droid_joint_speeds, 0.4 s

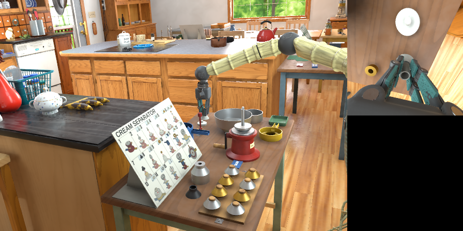R joints 105 38 50 63 -64 -70 -76, 934 -421 42, 0 0 -100, 100 4 0, 18. Torso joints 527. Base. Camera 206 1205 668, 47 -82 -34, -88 -48 -7

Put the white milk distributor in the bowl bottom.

[0.06, 0.01, -0.01, 0.05, 0.01, -0.03, 0.03, 0.92, 0.001, 0.000, 0.000, 0.000]
